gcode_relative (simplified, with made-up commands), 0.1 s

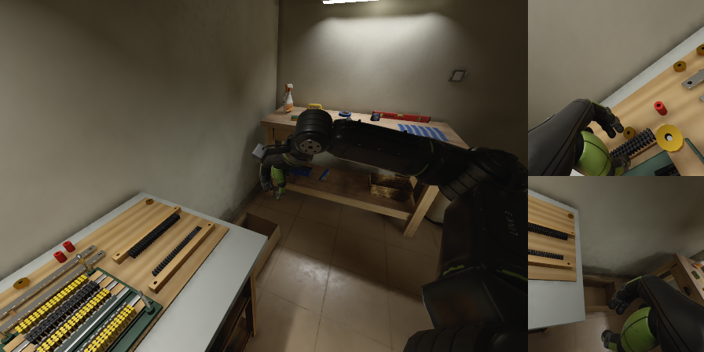R 467 -284 262, -1 0 -100, 100 0 -1, 30, tips 15 24 124, 24 69 125, 6 69 125, -10 40 66, -21 39 59. L 465 531 111, 0 -1 -100, -80 -60 0, 32, tips 15 -23 124, 24 -70 126, 7 -70 125, -10 -41 66, -22 -39 60. Base. Camera 99 -43 590, 73 -42 -54, -50 -87 0

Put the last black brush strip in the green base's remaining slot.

T1 G91 G1 X0.2 Y0.3 Z0.0 A0.0 B0.0 C0.0 S30.1
T2 G91 G1 X-1.0 Y9.7 Z-11.6 A-0.1 B0.1 C0.0 S31.6
